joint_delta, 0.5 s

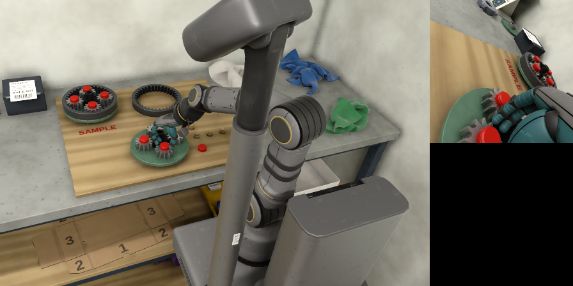R joints -7 -15 8 133 31 31 -45, 381 148 77, 0 0 -100, 78 62 0, 31, tips 13 18 104, 20 61 105, 5 61 105. Torso joints 447. Base. Camera -464 419 814, 69 -35 -63, -38 -92 10

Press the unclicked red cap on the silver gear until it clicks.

R498503498504505493494492t500504500i500495500m500495500 B500500500
